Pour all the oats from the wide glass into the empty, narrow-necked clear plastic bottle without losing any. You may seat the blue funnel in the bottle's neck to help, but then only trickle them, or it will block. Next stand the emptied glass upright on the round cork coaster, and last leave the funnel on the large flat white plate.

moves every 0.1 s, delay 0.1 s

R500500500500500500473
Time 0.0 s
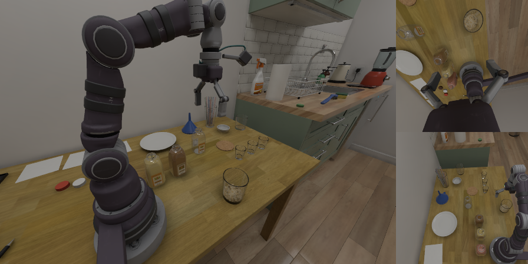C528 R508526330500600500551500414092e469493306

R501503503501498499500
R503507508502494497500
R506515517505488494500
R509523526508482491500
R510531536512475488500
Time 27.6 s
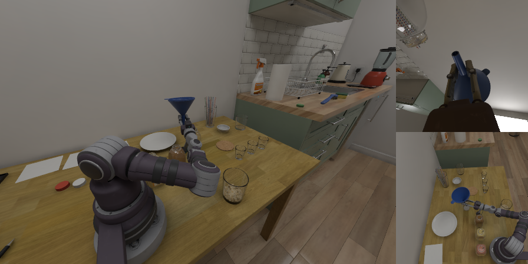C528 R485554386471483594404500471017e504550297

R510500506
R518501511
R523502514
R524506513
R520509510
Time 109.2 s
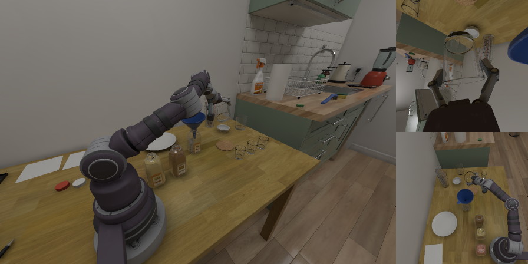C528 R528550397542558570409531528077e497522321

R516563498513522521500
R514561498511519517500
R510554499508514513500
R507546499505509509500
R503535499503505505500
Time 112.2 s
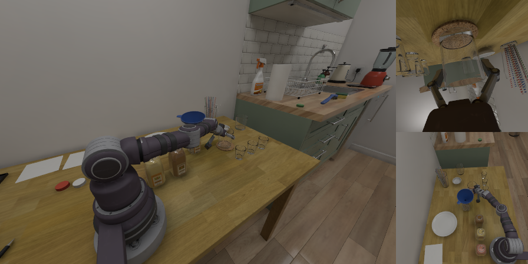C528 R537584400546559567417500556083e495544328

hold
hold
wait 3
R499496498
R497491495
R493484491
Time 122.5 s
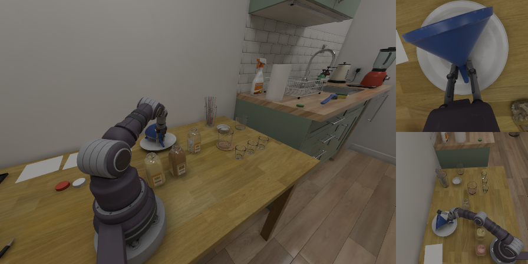C528 R450592404477592531581500559017e464530345

hold
R500500500500500500500
hold
hold
hold
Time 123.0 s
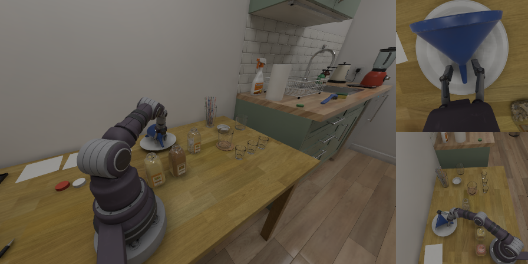C528 R450593404477592531581500559045e464530346

hold
hold
hold
hold
R501494498500500500540
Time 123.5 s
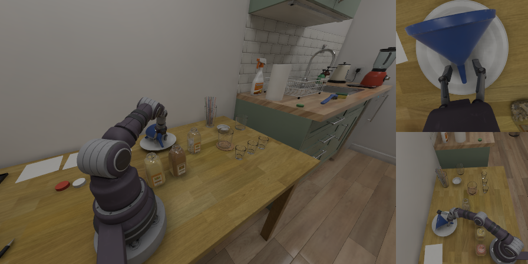C528 R450593404477592531581500559045e464530346

R502488496500500500540
R505477494500500500540
R507469492500500500540
R508460489500500500538
R509455487
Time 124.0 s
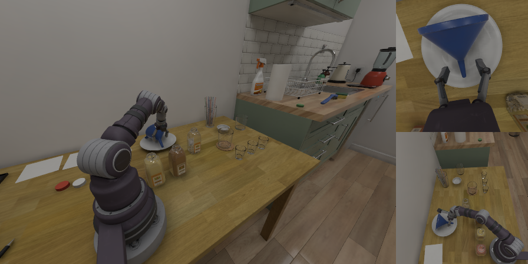C528 R452584401478592531581500559066e467520342

R509456488
R508460489
R506469491
R504478494
R502488497
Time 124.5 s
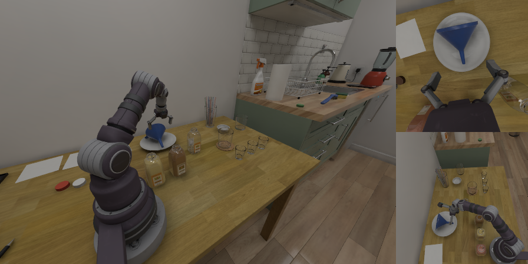C528 R455567396478592531581500559092e468510335

hold
hold
hold
hold
hold
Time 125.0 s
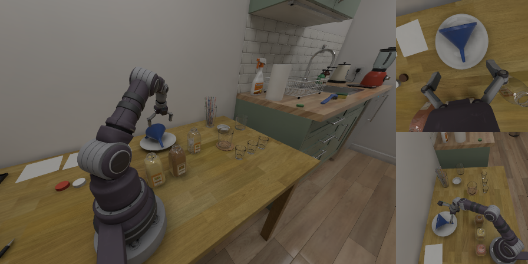C528 R455565396478592531581500559092e468510335

hold
hold
hold
hold
hold
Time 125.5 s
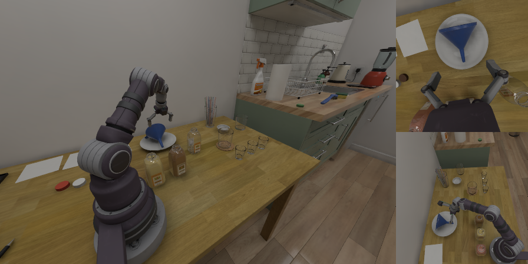C528 R455565396478592531581500559092e468510335

done
